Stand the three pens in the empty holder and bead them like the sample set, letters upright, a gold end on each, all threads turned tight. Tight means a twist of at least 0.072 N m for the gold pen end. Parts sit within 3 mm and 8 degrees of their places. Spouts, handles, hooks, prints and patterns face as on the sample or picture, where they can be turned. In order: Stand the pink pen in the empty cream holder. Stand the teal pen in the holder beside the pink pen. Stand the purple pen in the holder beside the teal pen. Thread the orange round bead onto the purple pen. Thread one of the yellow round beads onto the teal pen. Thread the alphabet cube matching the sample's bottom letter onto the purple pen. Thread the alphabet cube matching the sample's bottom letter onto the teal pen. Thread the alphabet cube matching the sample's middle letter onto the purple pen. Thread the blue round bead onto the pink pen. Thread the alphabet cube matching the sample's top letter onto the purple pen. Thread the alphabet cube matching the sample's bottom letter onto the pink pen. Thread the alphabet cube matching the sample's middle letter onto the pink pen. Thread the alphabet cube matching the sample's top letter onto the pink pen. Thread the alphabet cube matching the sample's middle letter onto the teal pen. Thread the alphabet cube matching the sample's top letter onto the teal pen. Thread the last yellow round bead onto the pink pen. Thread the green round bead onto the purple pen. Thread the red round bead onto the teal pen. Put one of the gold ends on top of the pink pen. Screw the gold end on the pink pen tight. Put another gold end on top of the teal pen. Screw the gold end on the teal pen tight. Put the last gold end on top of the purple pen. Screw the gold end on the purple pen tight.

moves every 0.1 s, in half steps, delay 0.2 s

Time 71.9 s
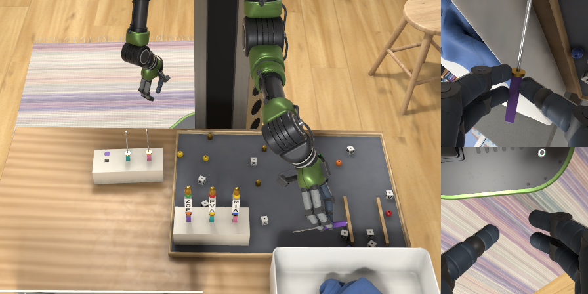C547 R448888686499600500438500421027t500477645i512522647m488522647e446752698 L567787470531568433556544570006t500512644i512489646m488490646e533744580

L464488488512534474500
L461486490512534474500
L459486489510532471500
L457486491510532471500
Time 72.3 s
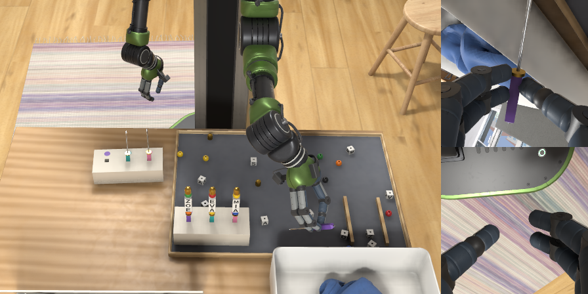C547 R448888686499600500438500421027t500477645i512522647m488522647e446752698 L560785467528567432576528559006t500512644i512489646m488490646e530744581

L455484491510532471500
L453482490510532471500
L451482490510532469500
L449482491510530469500
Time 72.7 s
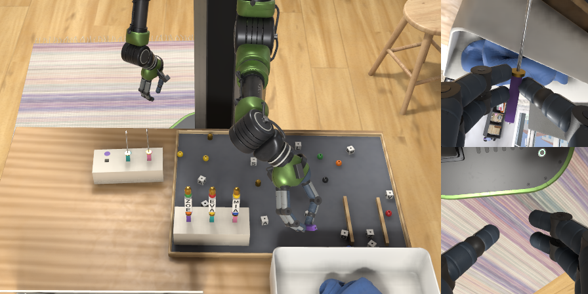C547 R448888686499600500438500421027t500477645i512522647m488522647e446752698 L552782465526567431590510543006t500512644i512489646m488490646e528745582

L446482493510530469500
L444480492509530469500
L442480494509530469500
L442478496509528467500
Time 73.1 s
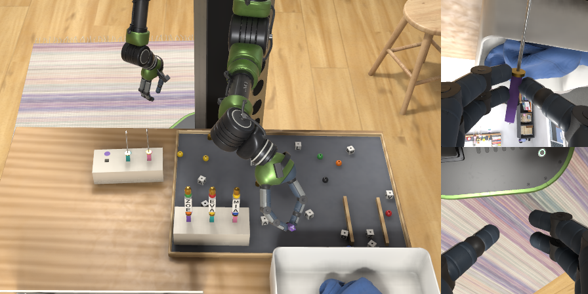C547 R448888686499600500438500421027t500477645i512522647m488522647e446752698 L543779463525567430596489524006t500512644i512489646m488490646e525745583

L439478498507528467500
L437478497507528467500
L435478499507528467500
L434478501507528465500
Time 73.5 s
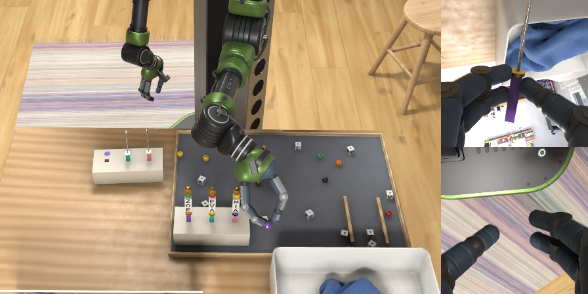C547 R448888686499600500438500421027t500477645i512522647m488522647e446752698 L532775462526565429595468506006t500512644i512489646m488490646e521745584

L434478503507526465500
L432480504507526465500
L429480508507526465500
L427482509507526465500
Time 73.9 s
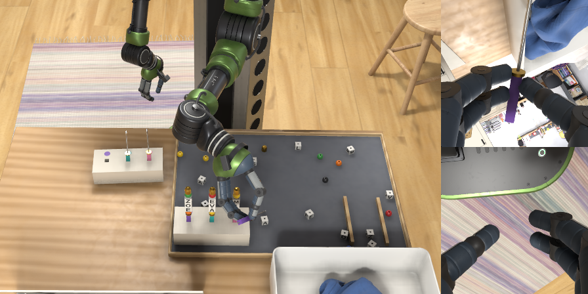C547 R448888686499600500438500421027t500477645i512522647m488522647e446752698 L520771462528563428585449488006t500512644i512489646m488490646e518746586

L424484511507526465500
L422486512509524465500
L421488514509524465500
L419488518507524465500
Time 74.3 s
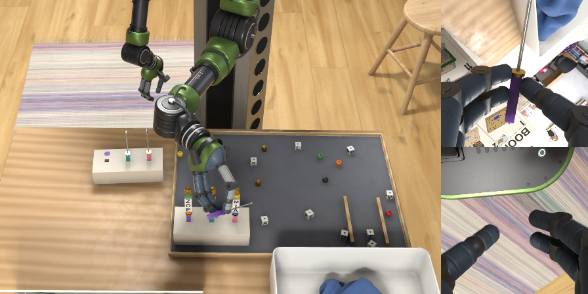C547 R448888686499600500438500421027t500477645i512522647m488522647e446752698 L506767463530560426568432473006t500512644i512489646m488490646e515746587

L416492519508524463500
L415494523508524463500
L413496525508524463500
L412498529507524465500
